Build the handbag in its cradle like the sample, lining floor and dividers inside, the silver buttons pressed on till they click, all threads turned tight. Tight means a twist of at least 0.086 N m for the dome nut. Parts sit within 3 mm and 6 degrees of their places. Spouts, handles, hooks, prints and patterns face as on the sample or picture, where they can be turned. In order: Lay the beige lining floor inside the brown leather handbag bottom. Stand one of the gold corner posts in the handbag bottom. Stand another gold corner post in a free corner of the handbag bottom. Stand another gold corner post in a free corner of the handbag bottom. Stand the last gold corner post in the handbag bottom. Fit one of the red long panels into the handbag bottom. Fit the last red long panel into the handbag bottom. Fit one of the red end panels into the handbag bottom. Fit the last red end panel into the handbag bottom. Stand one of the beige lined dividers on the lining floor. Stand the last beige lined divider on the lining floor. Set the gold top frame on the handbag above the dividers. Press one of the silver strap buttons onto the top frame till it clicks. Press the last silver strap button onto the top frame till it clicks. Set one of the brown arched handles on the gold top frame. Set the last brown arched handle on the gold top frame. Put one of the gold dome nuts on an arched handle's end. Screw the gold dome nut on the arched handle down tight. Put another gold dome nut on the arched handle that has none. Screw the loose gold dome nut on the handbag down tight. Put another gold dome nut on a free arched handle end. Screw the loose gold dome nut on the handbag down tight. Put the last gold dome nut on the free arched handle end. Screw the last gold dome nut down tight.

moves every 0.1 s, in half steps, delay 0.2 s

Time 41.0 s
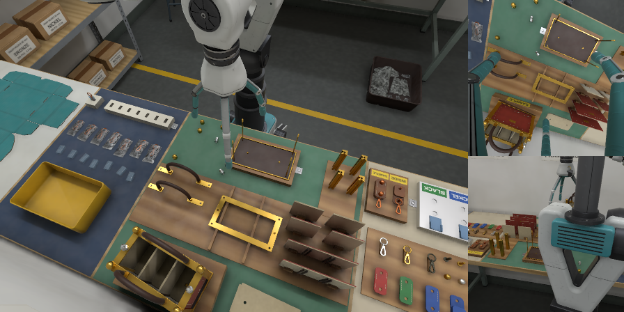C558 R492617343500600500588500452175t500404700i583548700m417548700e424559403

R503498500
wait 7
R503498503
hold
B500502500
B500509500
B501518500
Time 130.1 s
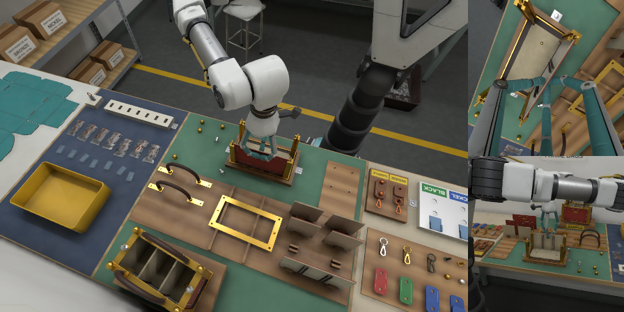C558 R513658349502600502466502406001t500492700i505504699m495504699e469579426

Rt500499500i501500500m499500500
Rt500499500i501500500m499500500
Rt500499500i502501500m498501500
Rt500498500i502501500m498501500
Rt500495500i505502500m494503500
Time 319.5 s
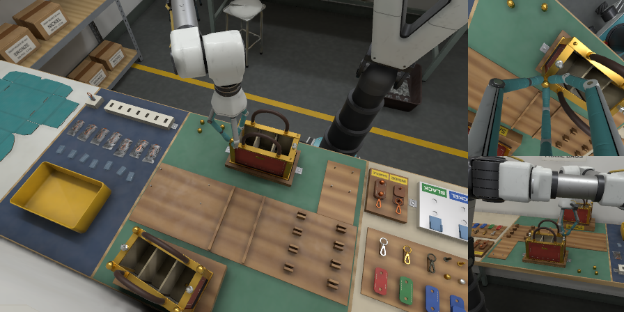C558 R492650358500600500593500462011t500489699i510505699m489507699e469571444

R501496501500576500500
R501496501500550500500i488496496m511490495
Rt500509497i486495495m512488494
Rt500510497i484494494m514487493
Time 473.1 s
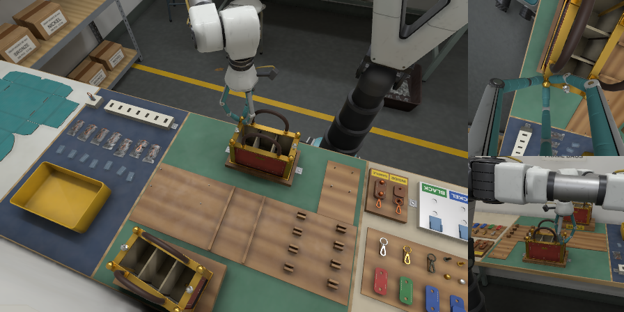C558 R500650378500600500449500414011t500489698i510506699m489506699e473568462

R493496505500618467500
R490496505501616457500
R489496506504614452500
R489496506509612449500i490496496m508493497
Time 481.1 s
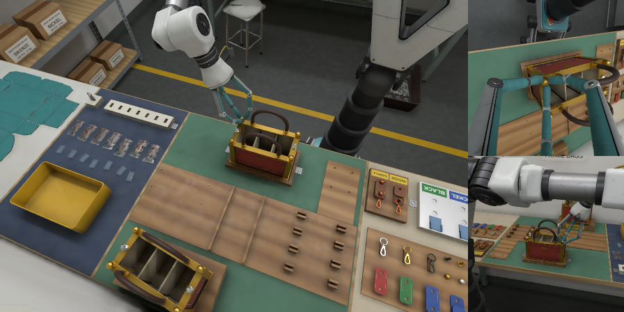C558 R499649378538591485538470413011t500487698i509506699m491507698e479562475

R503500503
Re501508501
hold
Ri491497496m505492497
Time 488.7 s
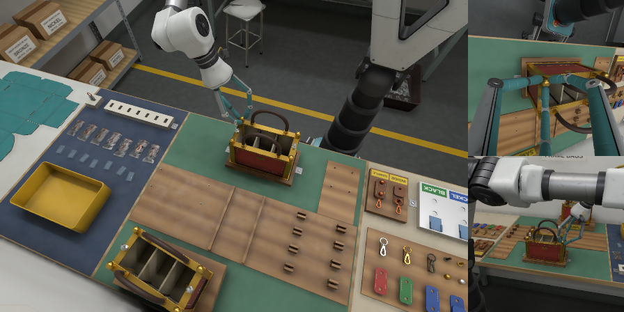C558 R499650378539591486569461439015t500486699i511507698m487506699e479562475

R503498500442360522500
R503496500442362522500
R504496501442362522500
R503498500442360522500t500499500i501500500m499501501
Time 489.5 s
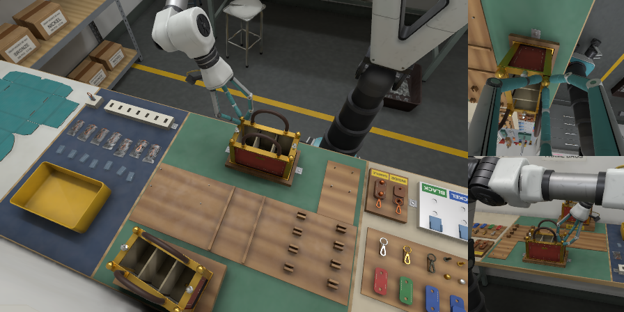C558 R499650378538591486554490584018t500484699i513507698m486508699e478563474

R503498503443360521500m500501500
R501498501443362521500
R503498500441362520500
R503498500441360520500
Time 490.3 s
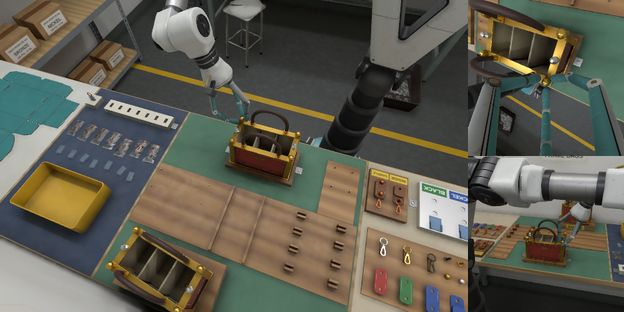C558 R499650378538591486420540544021t500483699i514508699m485509699e479562475

R503498500476446508500t500504500i496498500m504497500e502504504
R503498500511528497500t500504500
R504496501540596485500t500502499i497498499m504498499
R504496501553626481500t500506498i492496497m509494496
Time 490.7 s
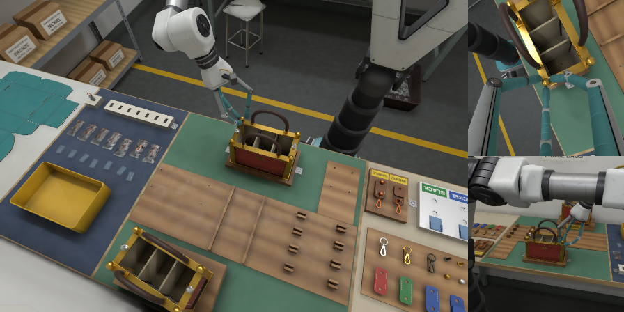C558 R499650378538591486410534473017t500485699i512507699m487507700e479562475

R503498500557636479500
R503498500557638479500i491496497
R503498500557640479500t500503499i494498498m503496499
R503498500558640478500
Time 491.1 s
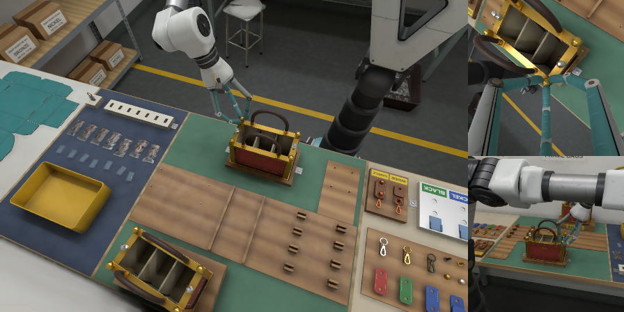C558 R499650378538591486415541534012t500487699i511506699m490507699e479563475

R503498500558640478500
R503498500558638478500i495499499
R503498500560638479500
R504500501560638479500m505495498
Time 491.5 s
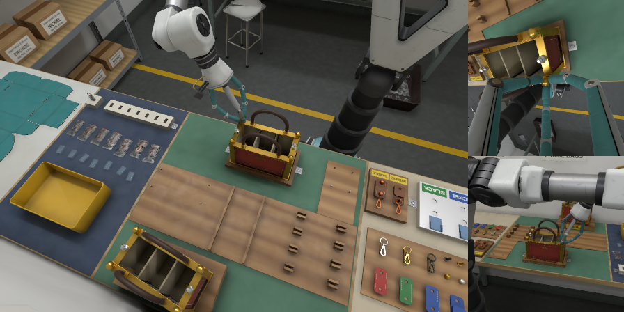C558 R499650378538591486480523595012t500487699i510505698m489507699e479562475

R504500501560640479500t500504499i494498498m506495497
R504498501559640480500t500505498i493498497m507494496
R503498500557640479500i494499498m506494497
R503498500557640479500t500503499i496500499m504495498e500502503
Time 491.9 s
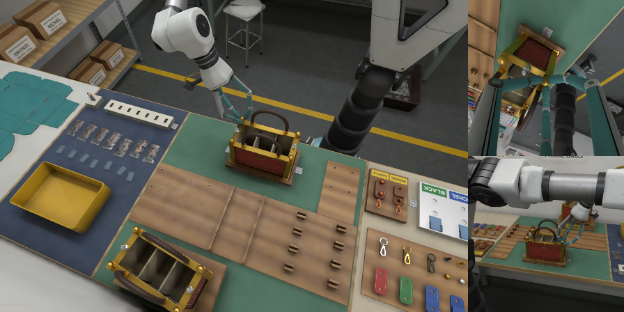C558 R499650378538591486553490584012t500487699i510505698m489506699e478562474

R503498500558640478500
R503498500558640478500t500502500i496498499
R503500500558638478500
R503498500558638478500
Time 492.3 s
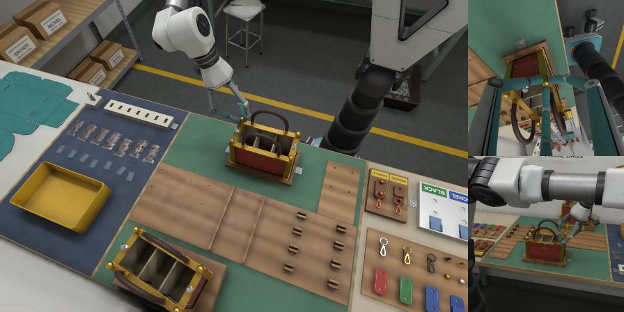C558 R499650378538591486592464517012t500488698i510506699m489506699e479562475

R503498500560638479500t500503499i493497497m505495498
R501500501560640479500t500504499i492496497m506494498
R503500503560640479500t500505498m506493497
R503500503556632481500i492496497
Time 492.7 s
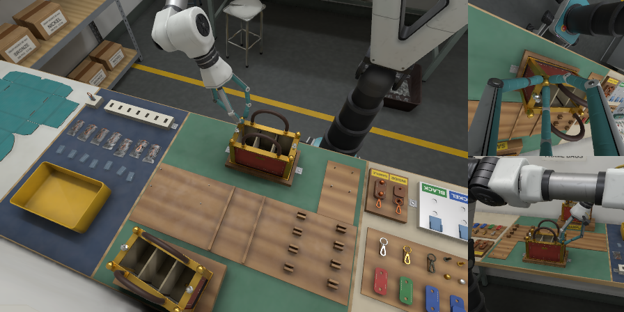C558 R499649378539591486575460448012t500487698i510506699m490506698e479562475

R503500503540596485500
R504500501524556492500t500504499
Ri491496496
hold
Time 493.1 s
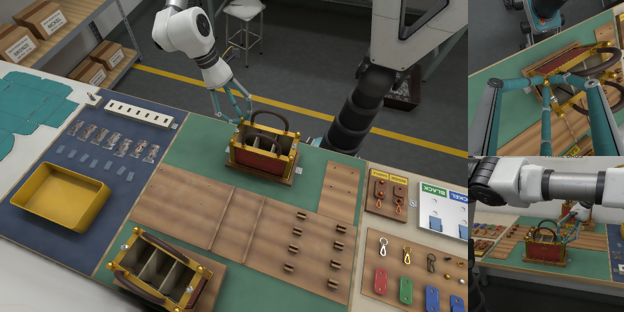C558 R499650378538591486516478404011t500488698i511506699m490506698e479562475

hold
R501498501m507496498
R501498501489476503500t500502499i495498498m504498499
R501498501472436510500t500499500i500500501m501500500
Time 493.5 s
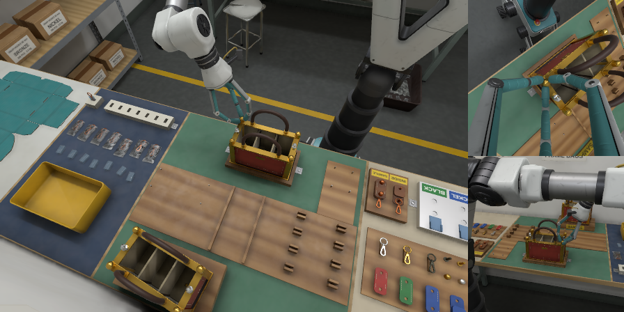C558 R499650378538591486506482402011t500488698i511506698m489505698e479562475

R503498500457398515500i501500500m499500500
R504498501447374519500t500498500i501500500m498501500
R506498500444364522500m499501500
R503496500442362522500
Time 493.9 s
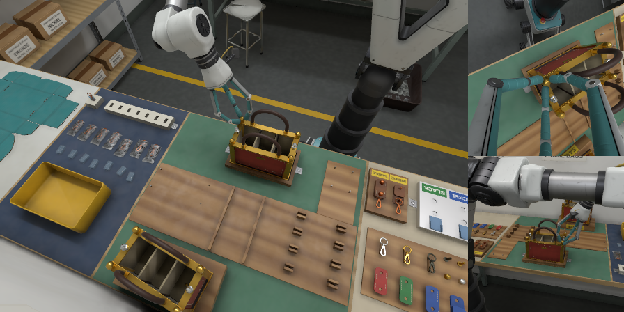C558 R499650378538591485531472409014t500487698i512507699m488505698e479562475

R503496500442362522500
R503496500442362522500t500501500
R503498500442360522500
R503498500442360522500
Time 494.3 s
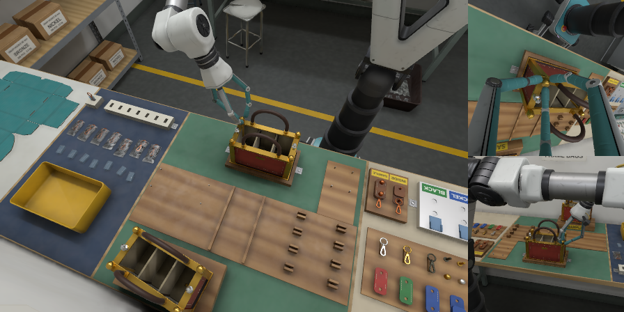C558 R499650378538591486585459466016t500486698i513507699m487506698e479562475

R503498500442360522500
R503498500442362522500
R504498501442362522500
R504498501442362522500
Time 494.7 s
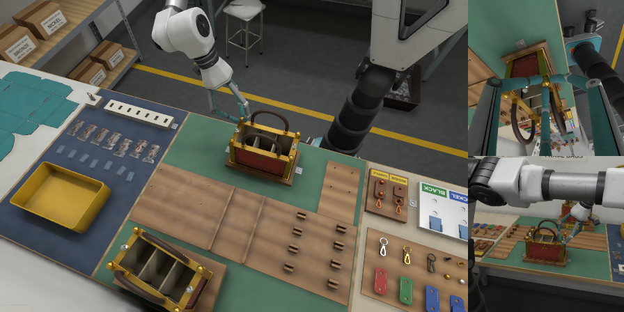C558 R499650378538591486584472547016t500487698i513507699m487506698e478562474

R504498501442360522500
R503496500442360522500
R503496500442360522500
R503496500443362521500e500506503
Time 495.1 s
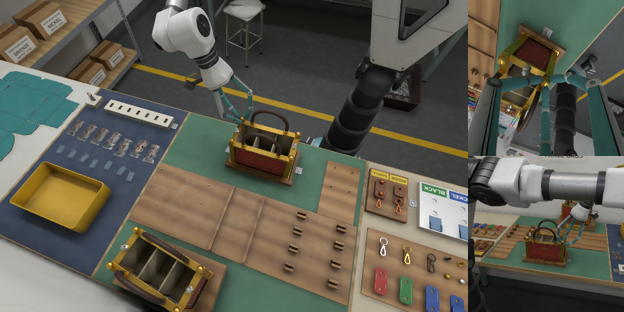C558 R499650378538591486518508598016t500486698i513507699m487506698e479562475

R504498501443362521500
R504498501443362521500
R503498500442360522500
R501498501442360522500
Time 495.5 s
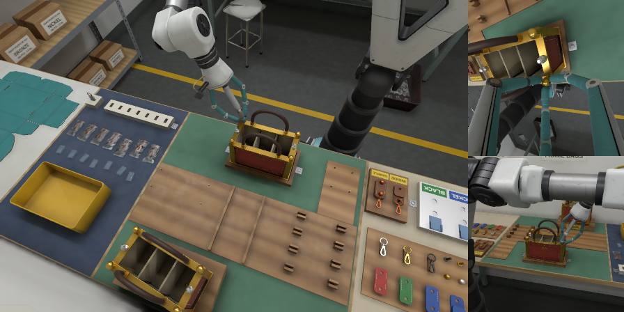C558 R499650378538591486453532582016t500486698i513507699m487506698e479563475

R501498501442360522500
R501498501442362522500
Rt500497501i498499500m503500501
R503498500496488502500t500501500i496498499m504499499
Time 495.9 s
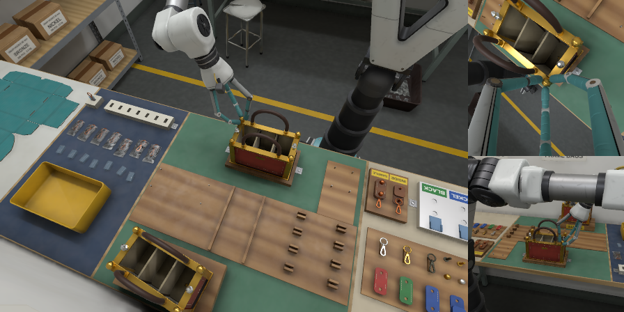C558 R499650378538591486408539504016t500486698i513507699m487506698e479563475

R503498500528566490500t500506499i491495497m508496497
R504498498549614482500t500507498i491495497m508496497
R504498501554632479500t500502499i494498498m504498499
R504498501557638479500t500502499
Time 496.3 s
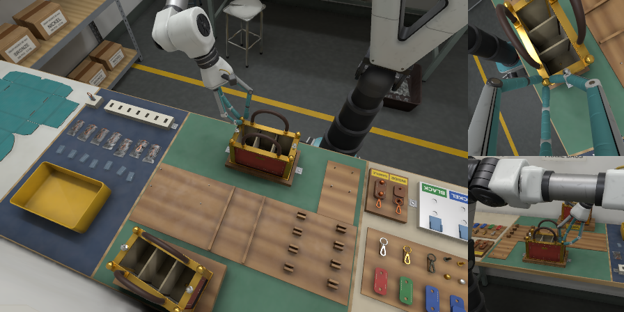C558 R499650378538591486407538496012t500487698i511506699m490506698e479563475

R503496500557640479500m503497498
R503498500558640478500t500503499m503496498
R503498500558640478500i494499498m504495498
R503498500558638478500t500504499i493499498m505495498
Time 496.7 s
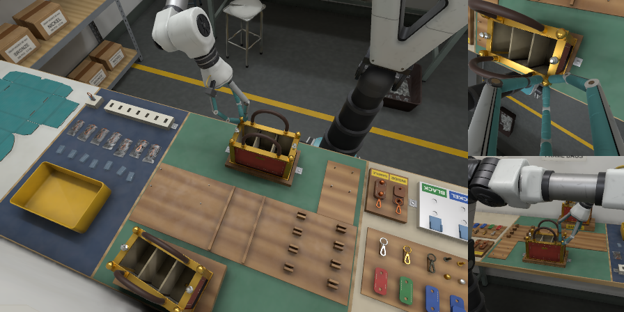C558 R499650378538591486431538562012t500486698i511505698m490507698e479562475

R504498501559638480500i494500499
R504498501559638480500e500504503
R504498501560640479500m506494497
R503498500558640478500t500504499i493498498m507494497
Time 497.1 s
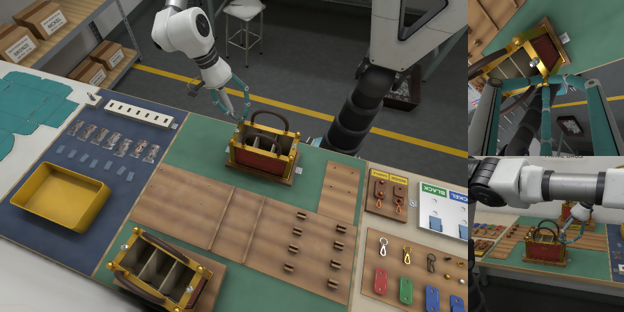C558 R499650378538591486509511599012t500487698i510505698m489506698e479562475

R503498500558640478500
R503498500557640479500
R503498500559640480500m507492497
R503498500560640479500
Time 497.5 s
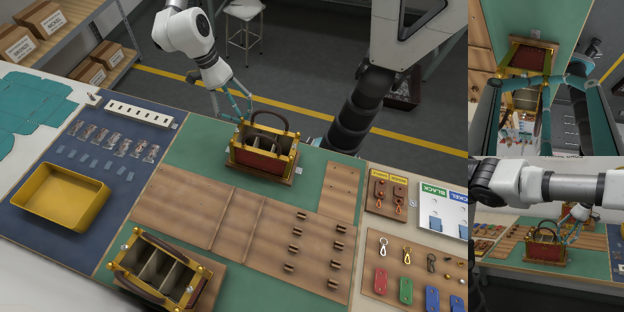C558 R499650378538591486568482571011t500488698i510505698m490507698e479563475

R501498499558638478500t500503499i494499498m505492497
R503500500558638478500i492499498m506492497
R503500500557638479500
R503500500559640480500t500503499i493497497
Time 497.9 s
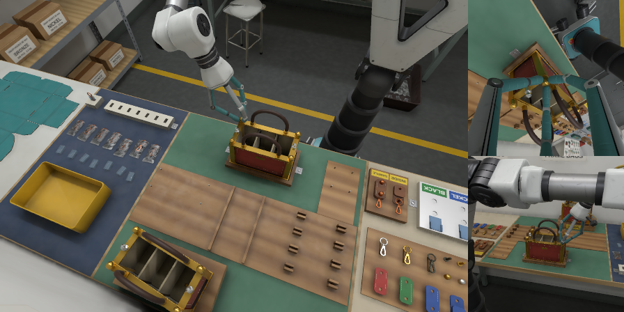C558 R499650378538591486592461496011t500488698i510506699m490507698e479562475

R501500501560640479500
R501500501558640478500
R501500501549616482500t500504499i494497498m504492498e500502503
R503500503532576489500m503492498
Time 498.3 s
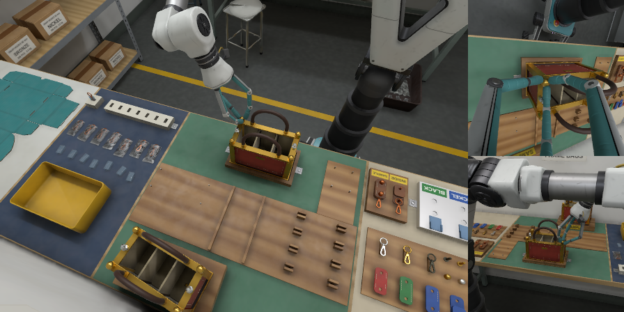C558 R499649378538591486555465424011t500488698i509506698m491507698e479562474

hold
R503502503
Rm502492499
hold
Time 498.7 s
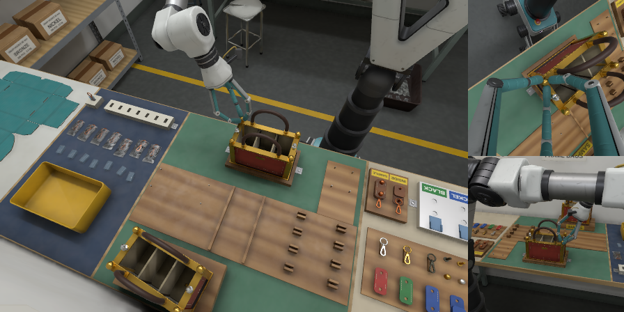C558 R499649378538591485507482402010t500487698i509506698m492506697e479562475

R503498500500500500500t500505499
hold
Rm504493498
hold
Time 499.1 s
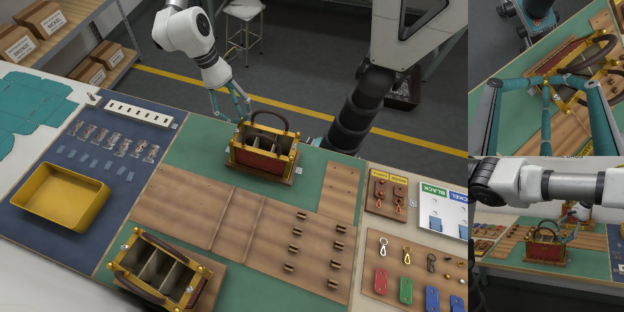C558 R499649378538591486505482402011t500488698i510506699m490505698e479562475

R503498500500500500500t500505498
Rm505494498
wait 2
R503498500496492502500i495497498
R503500503482456508500t500502499i497498499m502497499
R503502503465416514500t500499500i500501500m500501500
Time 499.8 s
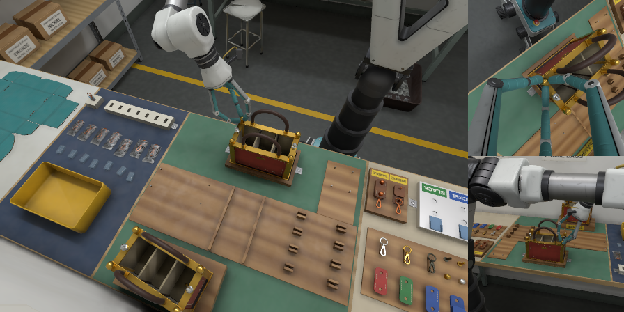C558 R499649378538591485505482402011t500487698i509506698m490505698e479562475

R503502503451382518500i501501500m499501500
R503502503446368521500t500499500m499501500
R504500501443362521500t500499500i501499500
R504498501442362522500t500501500
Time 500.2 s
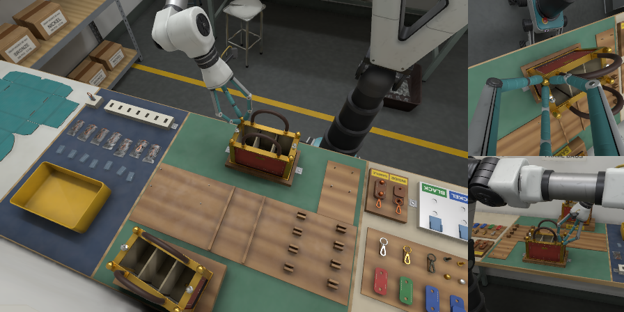C558 R499650378538591485539470413014t500486698i510508699m489505698e479562475

R504498501442360522500t500501500
R503498500442360522500
R503498500442360522500
R503498500442362522500
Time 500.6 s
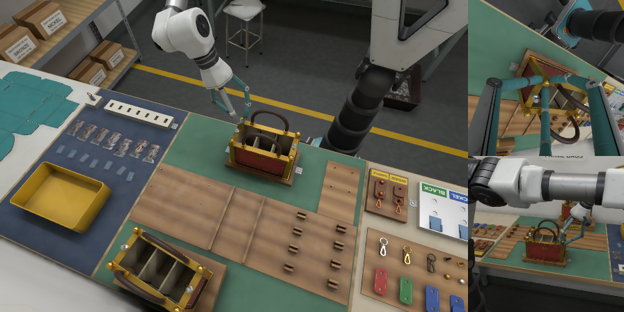C558 R499650378538591486590460486015t500486698i511508699m487506698e479562475

R504498501442362522500m502500499
R504496501442362522500
R504498501442360522500
R503498500442360522500
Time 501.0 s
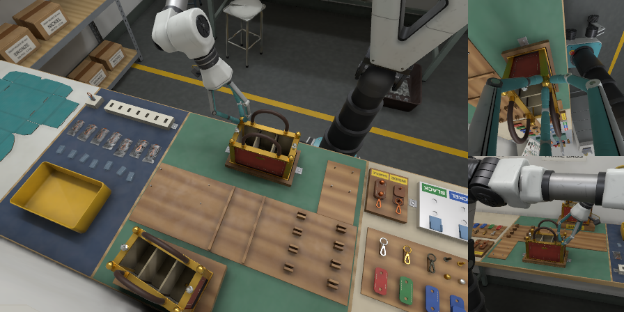C558 R499650378538591486580475555015t500486698i512508699m487506698e479562475

R503498500442360522500m502499500
R503498500442362522500
R503498500443362521500
R501498501443362521500
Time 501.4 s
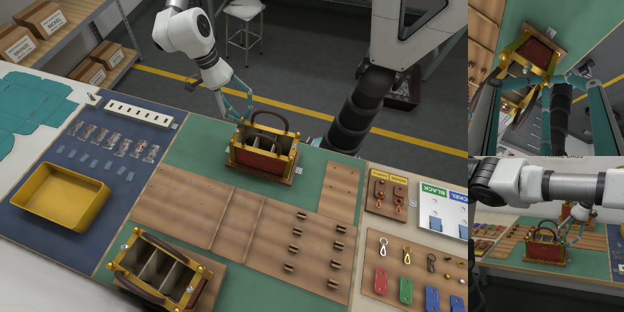C558 R499650378538591486519507598015t500486698i512508699m488506698e479562475

R503498500442360522500
R503498500442360522500
R504498501442360522500
R504498501442360522500i499498499m502500499
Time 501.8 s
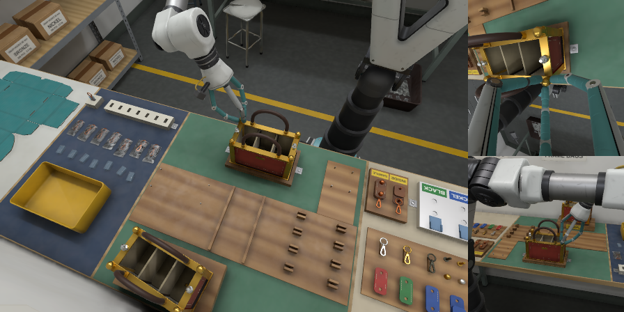C558 R499650378538591486446534577015t500486698i512509699m488505698e479563474

R503498500443360521500
R503498500447376519500t500500501i499498500m498503501
R503498500476446508500i499498500m501501501
R503498500513528495500t500504499i493495498m506497499
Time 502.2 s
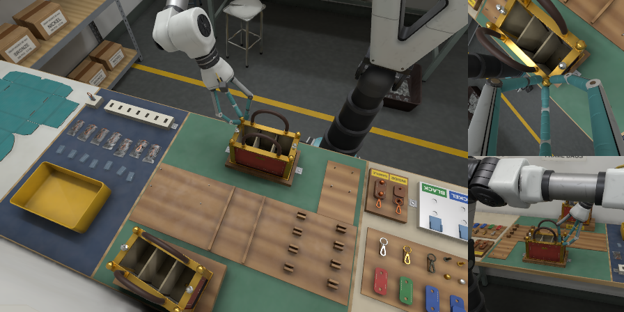C558 R499650378538591486407537494014t500486698i511508698m489505697e479562475

R504498501540594485500t500505498m507496498e500504503
R504498501553626481500t500503499i495497498m503498499
R504498501557636479500m502497499
R504498501557638479500
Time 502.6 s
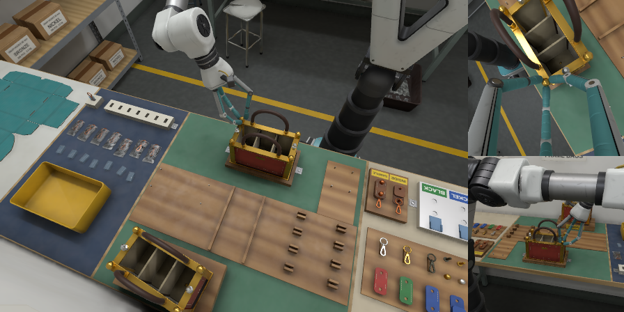C558 R499650378538591486408538496012t500487699i511506699m491507698e479563475

R503498500558640478500i494499498
R503498500558640478500
R503498500560640479500
R503498500559640480500i496500500m502495499
